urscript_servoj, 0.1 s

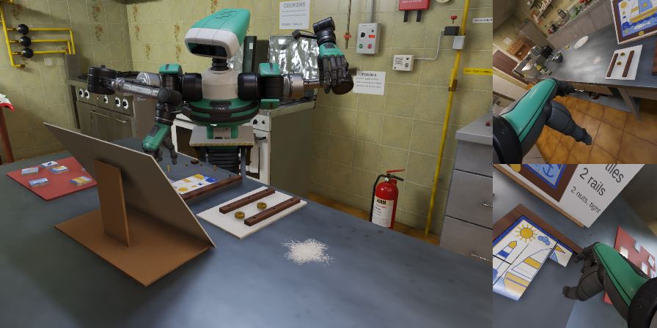R joints 116 46 -105 109 79 -90 109, 502 -167 63, -18 20 -96, 66 -71 -26, 38, tips 15 10 125, 15 84 126, 7 44 74, -10 40 66, -21 39 60. L joints 103 99 -46 125 96 -88 29, 379 366 307, 16 0 -99, -99 0 -16, 96, tips 15 12 123, 21 -106 124, 4 -106 125, -13 -107 122, -28 -104 102. Torso joints 217. Base. Camera 1627 68 468, -94 2 -34, 3 100 -1
servoj([2.0246, 0.8072, -1.8361, 1.9014, 1.3853, -1.5754, 1.8989]) # right
rq_move(153) # right
set_thumb([0.015, 0.010, 0.125]) # right
set_index([0.015, 0.084, 0.126]) # right
set_middle([0.007, 0.044, 0.074]) # right
set_ring([-0.010, 0.040, 0.066]) # right
set_little([-0.021, 0.039, 0.060]) # right
servoj([1.7898, 1.7222, -0.8003, 2.1883, 1.6695, -1.5412, 0.5077]) # left
rq_move(0) # left
set_thumb([0.015, 0.012, 0.123]) # left
set_index([0.021, -0.106, 0.124]) # left
set_middle([0.004, -0.106, 0.125]) # left
set_ring([-0.013, -0.107, 0.122]) # left
set_little([-0.028, -0.104, 0.102]) # left
set_torso([0.217])
set_base([0.000, 0.000, 0.0000])

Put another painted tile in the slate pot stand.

servoj([1.9999, 0.8068, -1.8464, 1.9034, 1.3598, -1.5544, 1.9112]) # right
rq_move(141) # right
set_thumb([0.015, 0.007, 0.124]) # right
set_index([0.015, 0.086, 0.126]) # right
set_little([-0.021, 0.039, 0.059]) # right
set_base([0.000, 0.000, 0.0003])
